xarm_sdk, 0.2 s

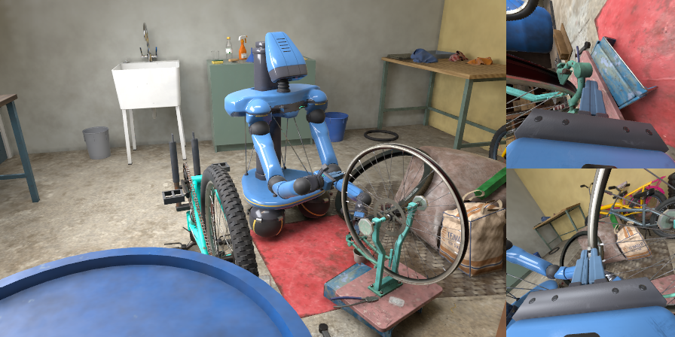R 646 -179 576, 4 100 -2, 97 -4 -24, 5. L 700 -97 239, 42 -73 -54, -27 47 -84, 0. Base. Camera 1731 -1415 1270, -76 53 -38, 58 81 -2
right.set_servo_cartesian([645.7, -178.5, 576.4, -95.4, -75.9, 3.2])
right.set_gripper_position(47)
left.set_servo_cartesian([699.7, -97.4, 238.5, -122.8, 0.1, -150.4])
left.set_gripper_position(0)
base.move(0.0, 0.0, 0.0)

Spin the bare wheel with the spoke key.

right.set_servo_cartesian([635.7, -175.9, 528.1, -128.3, -79.7, 36.3])
right.set_gripper_position(0)
left.set_servo_cartesian([699.8, -97.3, 238.5, -122.8, 0.0, -150.4])
base.move(0.1, 0.1, 0.0)
